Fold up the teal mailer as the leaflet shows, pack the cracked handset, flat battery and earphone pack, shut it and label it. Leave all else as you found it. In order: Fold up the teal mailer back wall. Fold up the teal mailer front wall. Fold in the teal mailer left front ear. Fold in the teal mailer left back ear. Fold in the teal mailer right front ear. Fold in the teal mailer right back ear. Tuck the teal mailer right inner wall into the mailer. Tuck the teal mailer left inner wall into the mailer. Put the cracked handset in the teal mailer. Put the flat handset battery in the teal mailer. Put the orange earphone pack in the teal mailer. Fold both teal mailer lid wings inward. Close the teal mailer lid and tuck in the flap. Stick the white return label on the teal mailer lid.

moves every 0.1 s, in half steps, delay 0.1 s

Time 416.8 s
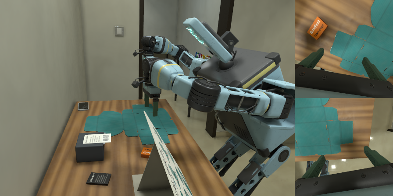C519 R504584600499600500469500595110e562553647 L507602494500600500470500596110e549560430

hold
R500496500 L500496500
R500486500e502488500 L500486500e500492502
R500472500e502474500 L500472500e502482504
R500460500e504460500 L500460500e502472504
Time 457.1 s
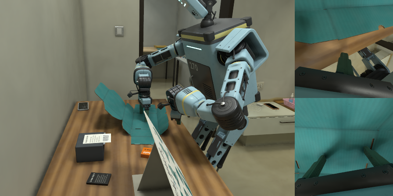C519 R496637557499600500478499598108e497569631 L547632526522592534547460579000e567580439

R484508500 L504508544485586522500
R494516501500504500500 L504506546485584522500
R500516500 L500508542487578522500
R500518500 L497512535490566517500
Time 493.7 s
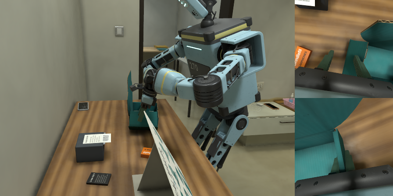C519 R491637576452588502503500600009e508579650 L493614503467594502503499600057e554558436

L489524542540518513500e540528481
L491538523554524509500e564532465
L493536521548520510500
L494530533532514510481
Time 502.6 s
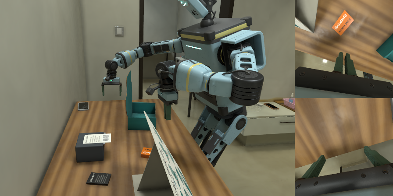C519 R438627628499600500400499495110e503550668 L524602470506600500472502596007e579550421

B535473552
B535474552
B530477546
B522483534
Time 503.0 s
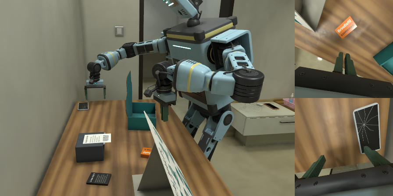C519 R412628610499600499402499480110e472550658 L520602467507600501458502591007e583550426

L504500498 B511492517
hold
hold
hold
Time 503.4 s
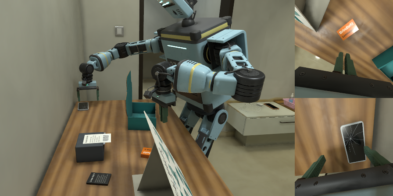C519 R406628603499600500403499476110e459550653 L520602465507600502454502589007e585550428

hold
hold
hold
hold
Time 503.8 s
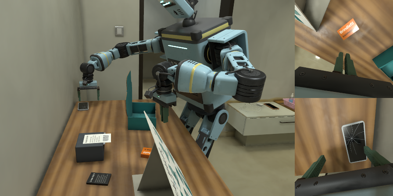C519 R405628603499600500403499476110e459550653 L520602465507600502454502589007e585550428

hold
hold
R486524495
R477544492500500498500
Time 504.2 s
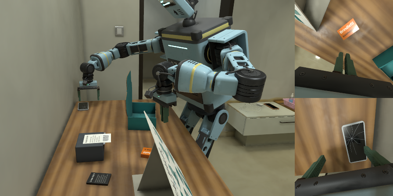C519 R404630603499600499403499476110e459551651 L520602465507600501454502589007e585550428

R483534492
hold
hold
hold
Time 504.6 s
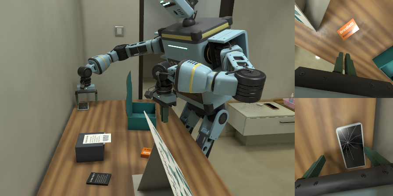C519 R402634602500600500403500476110e458554647 L520602465507600502454502589007e585550428

hold
hold
hold
R500500502
hold
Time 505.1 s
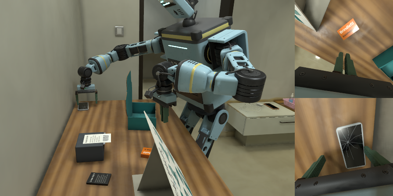C519 R402634602500600500403500476110e458554648 L520602465507600502454502589007e585550428

hold
hold
R491506489
R486512481502500500500
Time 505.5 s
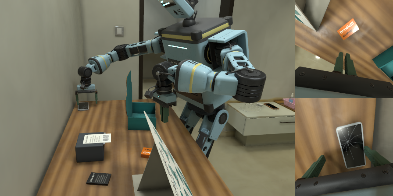C519 R402634602500600500403500476110e458554648 L520602465507600502454502589007e585550428

R490522483
R496526496
R500518502
hold
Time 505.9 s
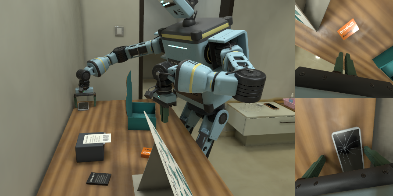C519 R400638599500600500403500476110e457557642 L520602465507600502454502589007e585550428

hold
R500502500500502500495
hold
R500502500500500500495
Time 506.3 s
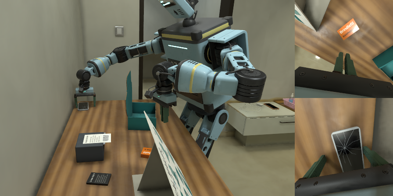C519 R400638599500600500403500476105e457557642 L520602465507600502454502589007e585550428

hold
R500502500500500500495
hold
R502502500500500500495
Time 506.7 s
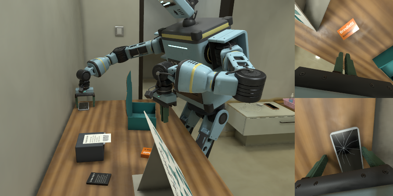C519 R400638599500600500403500476095e457557642 L520602465507600502454502589007e585550428

hold
R500502500500500500495
hold
R500502500500500500495
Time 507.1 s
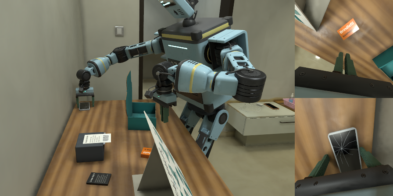C519 R400638599500600500403500476086e457557642 L520602465507600502454502589007e585550428

hold
R500502500500500500495
hold
R500502500500500500495
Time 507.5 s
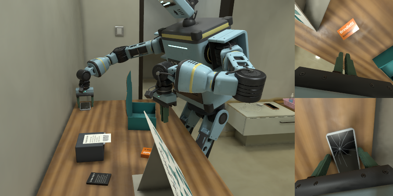C519 R400638599500600500403500476076e457557643 L520602465507600502454502589007e585550428

hold
R500502500500500500495
hold
R500502500500500500495
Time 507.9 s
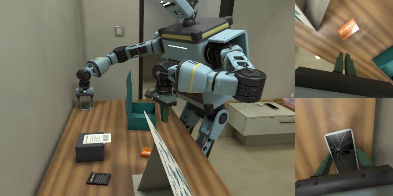C519 R400638599500600500403500476068e457557643 L520602465507600502454502589007e585550428

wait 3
R508482499
R518464500
R520450500
R520454500
